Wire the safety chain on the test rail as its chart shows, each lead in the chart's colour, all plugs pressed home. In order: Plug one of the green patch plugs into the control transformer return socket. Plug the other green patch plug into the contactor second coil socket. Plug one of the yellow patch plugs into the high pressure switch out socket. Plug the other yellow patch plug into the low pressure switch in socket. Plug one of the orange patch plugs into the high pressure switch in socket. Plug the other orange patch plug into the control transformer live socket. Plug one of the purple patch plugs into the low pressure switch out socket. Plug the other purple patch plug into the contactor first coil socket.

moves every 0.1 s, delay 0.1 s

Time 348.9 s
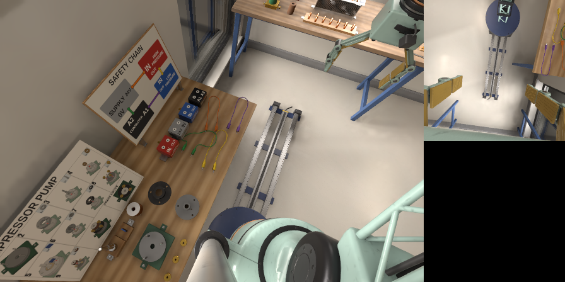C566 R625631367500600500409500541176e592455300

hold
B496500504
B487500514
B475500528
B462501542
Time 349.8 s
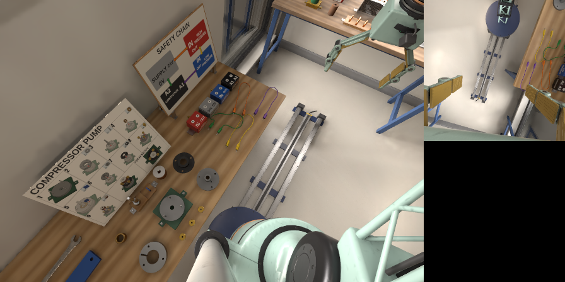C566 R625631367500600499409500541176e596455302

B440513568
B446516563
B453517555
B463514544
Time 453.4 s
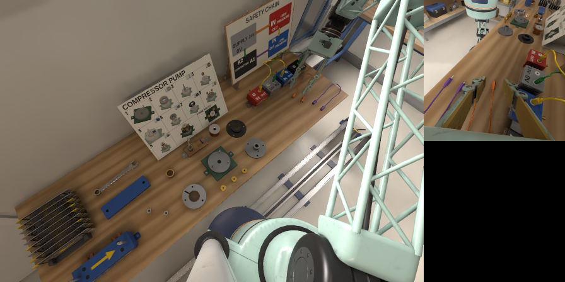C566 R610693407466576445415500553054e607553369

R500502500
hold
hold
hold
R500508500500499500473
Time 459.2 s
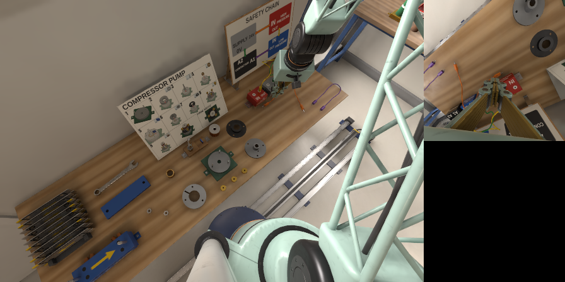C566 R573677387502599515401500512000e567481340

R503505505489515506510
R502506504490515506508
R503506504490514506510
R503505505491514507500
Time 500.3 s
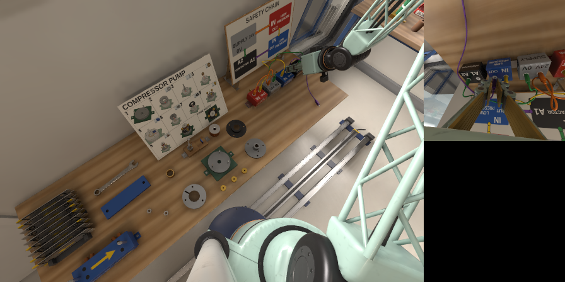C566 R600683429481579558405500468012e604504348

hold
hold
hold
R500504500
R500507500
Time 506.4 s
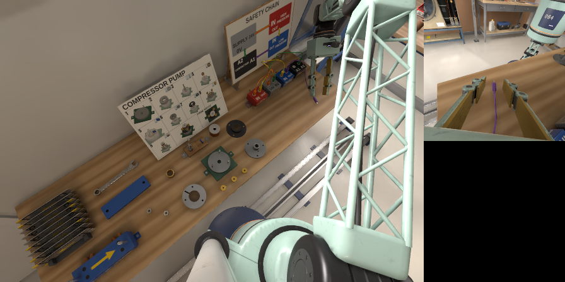C566 R636693402510567426401500487054e599565374

R496511498500491500500
R497511499500492499500
R498510499500495499500
R498509500
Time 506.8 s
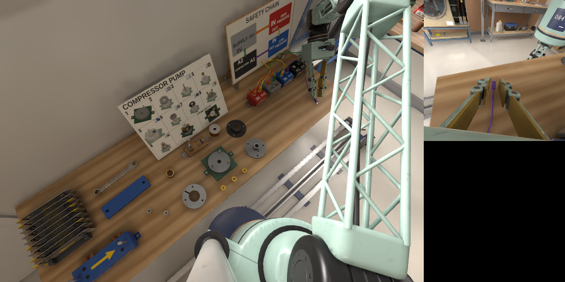C566 R634697401517567427403500476027e595565376

R500506500
R501504500
R500501500
hold
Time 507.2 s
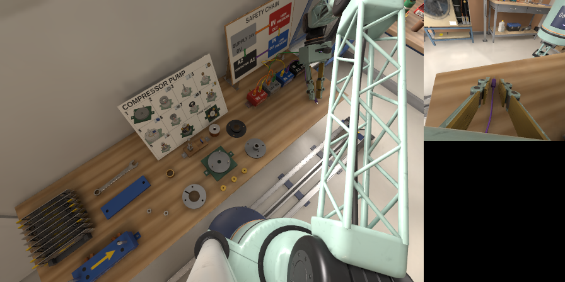C566 R634700401519566428403500475027e594567376

R500501500501500500473
hold
hold
hold
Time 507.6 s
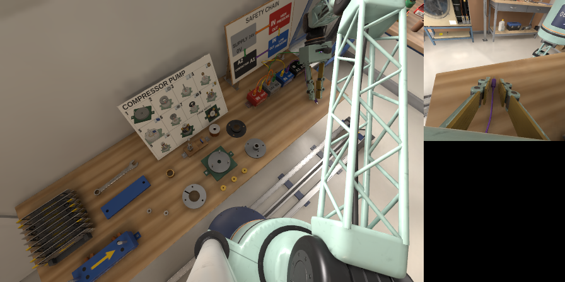C566 R634700401519567428403501475021e594566376

R500500500
hold
hold
hold
R499487501501499500500
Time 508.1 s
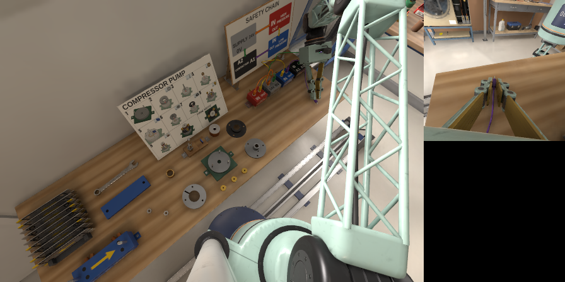C566 R634700401519567428403501475012e594566376

R498474502503499500500
R496468504509499500500
R495471505514499500500
R493473507517499500500
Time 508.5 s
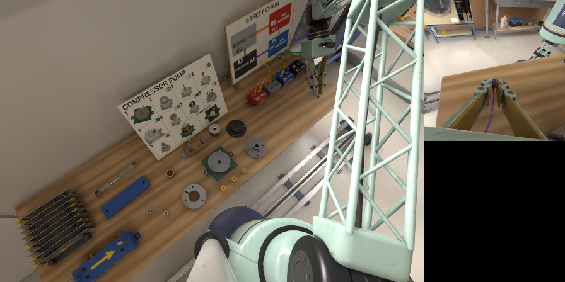C566 R633691402521572434404503473012e593554374

R491474509519499500500
R490476511520499500500
R490477512521499501500
R489480514521499501500
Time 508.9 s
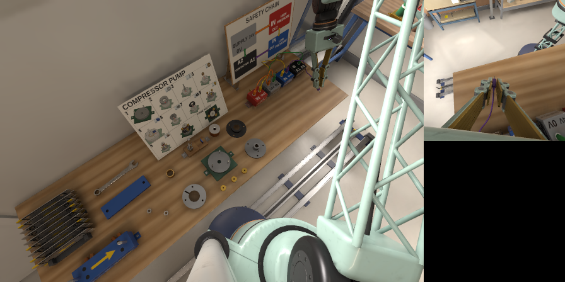C566 R629680406524589460405513473012e588519362

R488482515520498501500
R487484516520498501500
R487486518520498502500
R487489519520498502500
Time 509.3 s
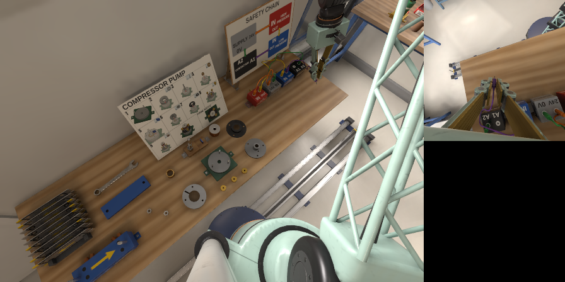C566 R623673413524596488405521475012e585500351

R487491519520497503500
R486493520520496504500
R487494520520496504500
R488498521519496505500
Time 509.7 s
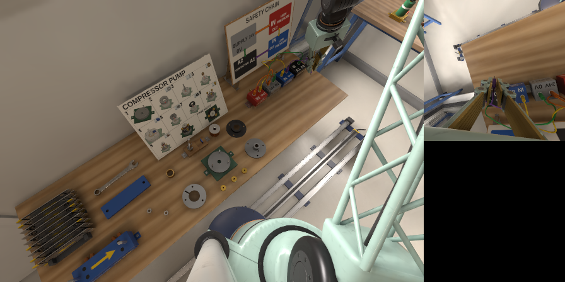C566 R618670421522597513406524477012e583492346

R489501520519495507500
R492502519519494509500
R493504517518494510500
R494508514517494512500
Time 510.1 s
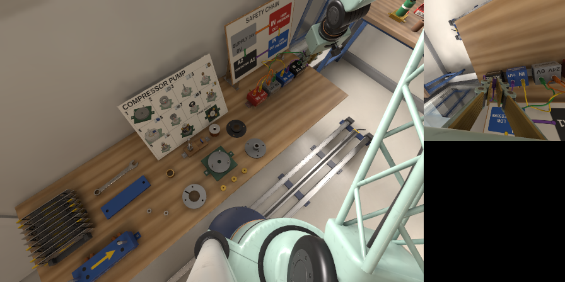C566 R614669429511591539405522477012e587489342

R496510514516494513500
R499511512514494515500
R501511510514494516500
R501513508511494514500
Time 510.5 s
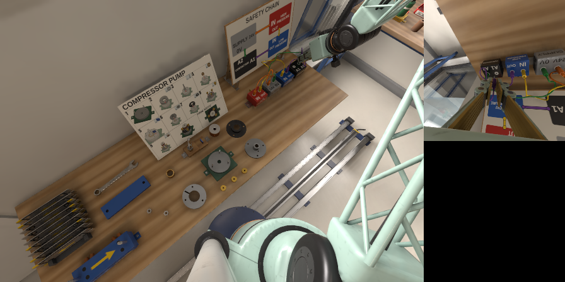C566 R612673435492582557404510473012e599494342

R501515509508495511500
R501515508
R502511505501499502500
R501507501
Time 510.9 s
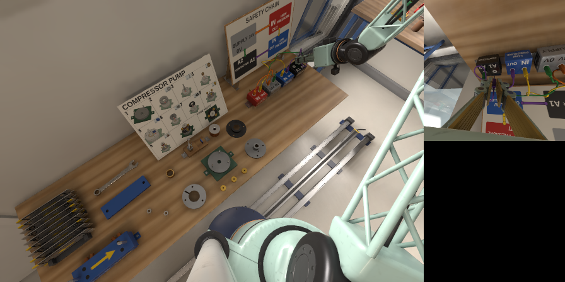C566 R612678438479574563405500468012e611506345

R501504500
R501503500
R501501500500500500500
hold
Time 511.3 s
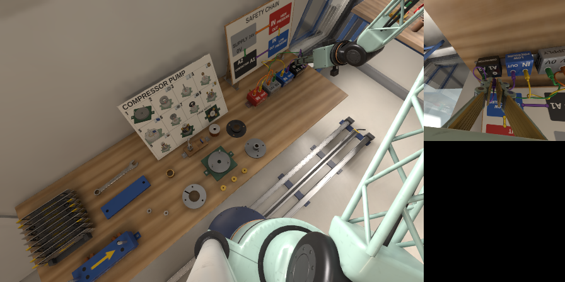C566 R612679438479574563405500468012e612506346

hold
R500501500
R500503500
R499505500
R500506500
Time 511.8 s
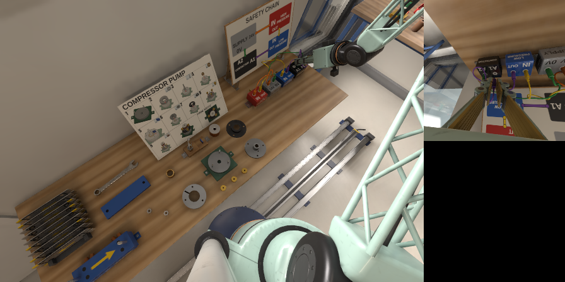C566 R612680438479575563405500468012e612507346

R500506500
R500506500
R500505500
R500505500
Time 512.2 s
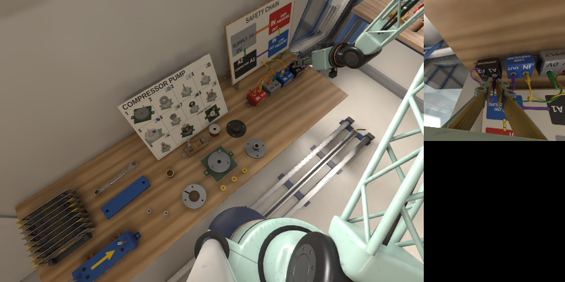C566 R612683438479574563405500468012e612509348

R500504500
hold
hold
R500502500
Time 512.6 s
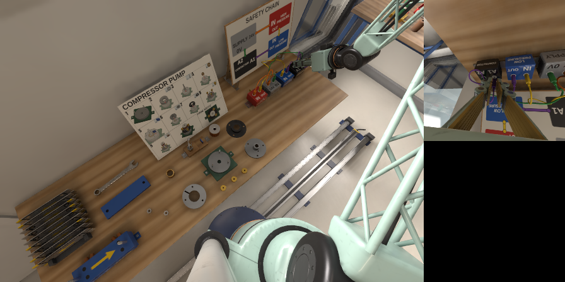C566 R612684438479574564405500468012e613510348

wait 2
R501505500
R502508501
R502512501
R501513501
R500515501
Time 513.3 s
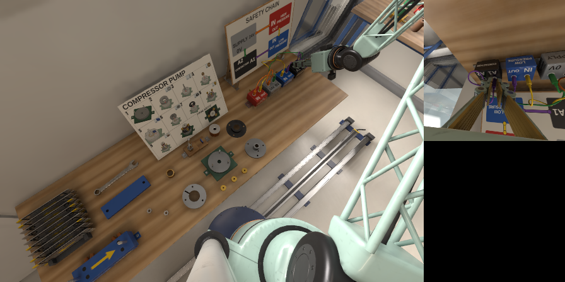C566 R613685439478574564405500468012e614512349

R500515501
hold
hold
R499512501
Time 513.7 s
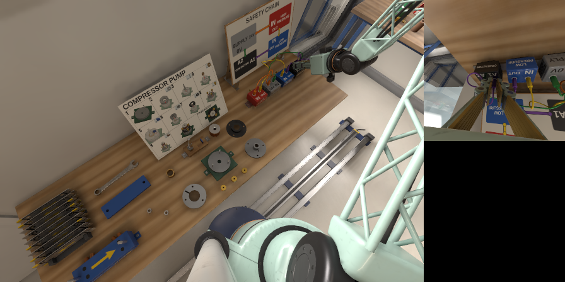C566 R613687439478572565405500468012e615514350

hold
R499511501
R499506501
R500502500
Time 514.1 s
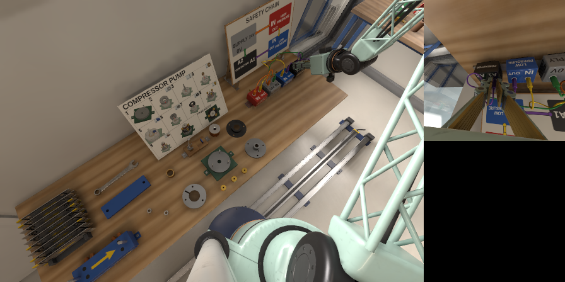C566 R613687439478573565405500468012e614513350

R500500500
R500498500
hold
R500498500
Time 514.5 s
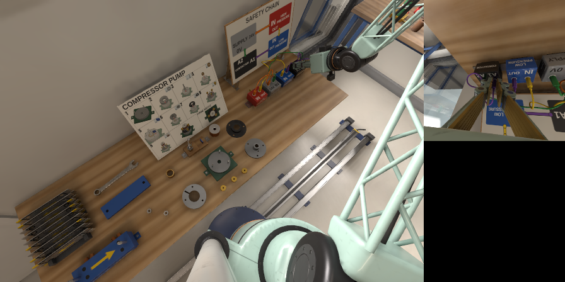C566 R613686438479575563405501469012e613512349

hold
hold
R500498500501500500510
hold
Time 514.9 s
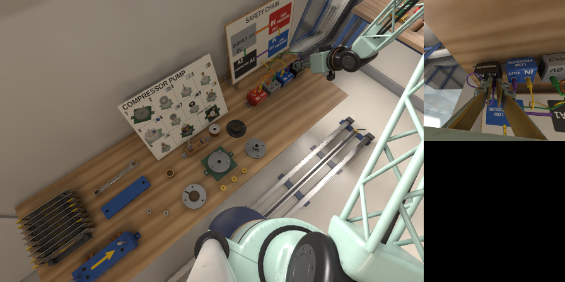C566 R613686438480574564405501469012e613512349

hold
hold
hold
hold
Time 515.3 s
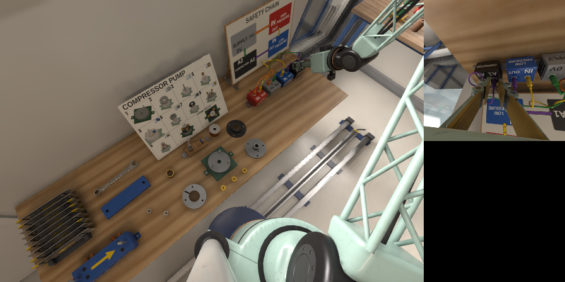C566 R613686438479574563405500468022e613512349

hold
R502490492
R506479484
R509468477
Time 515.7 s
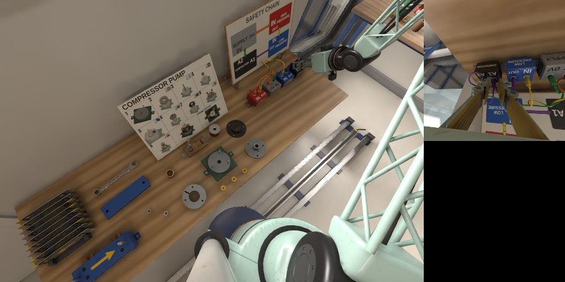C566 R613683436479574564405500468022e614511347

R511465474500500500540
R512463472499500500540
R513464472499500501540
R511472478499499501540
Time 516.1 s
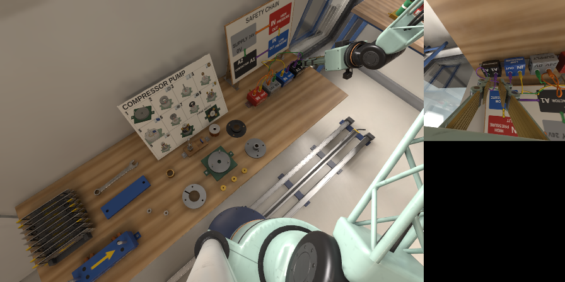C566 R619666424480574564405501469041e616493334

R509480483499499501540
R506486489499499501540
R504492493500499500530
R502497497500500500500
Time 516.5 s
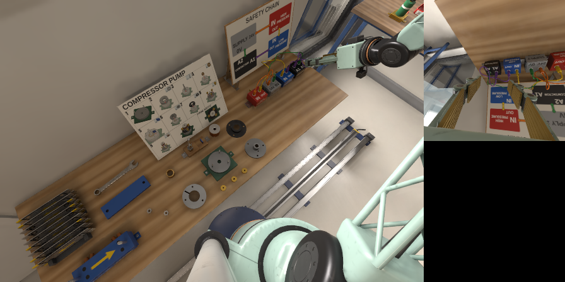C566 R622660418479574564405500468098e617487327

hold
hold
hold
hold
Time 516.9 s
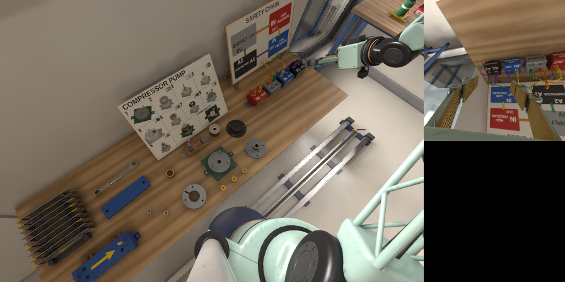C566 R622660418479574564405500469099e617487327

hold
hold
hold
hold
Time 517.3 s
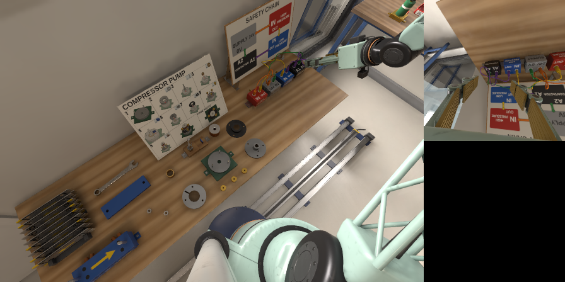C566 R622660418479574564405500468099e617487327

hold
hold
hold
hold
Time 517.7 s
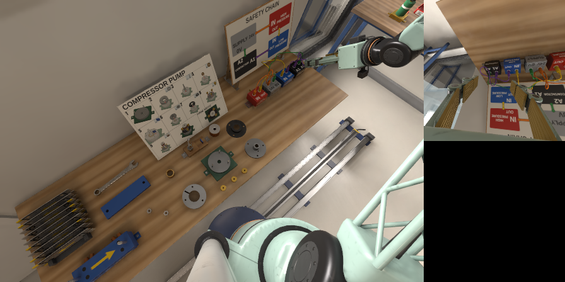C566 R622660418479574564405500468099e617487327

done
